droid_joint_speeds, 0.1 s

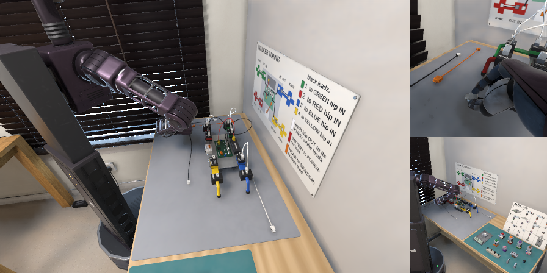R joints 28 65 -94 120 147 69 -21, 364 -228 55, 47 35 -81, 72 -68 12, 2, tips 11 28 104, 15 49 106, 5 38 53, -8 34 48, -18 35 43. Torso joints 712. Base. Camera -259 -829 646, 64 49 -60, 56 -82 -8

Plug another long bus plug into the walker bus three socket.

[0.14, 0.27, -0.04, 0.20, -0.21, -0.08, -0.52, 1.00, 0.000, 0.000, 0.000, 0.000, 0.000, 0.000, 0.000, 0.000, 0.000, 0.000, 0.000, 0.000, -0.003, 0.012, -0.011, 0.000, 0.000, 0.000, 0.00]
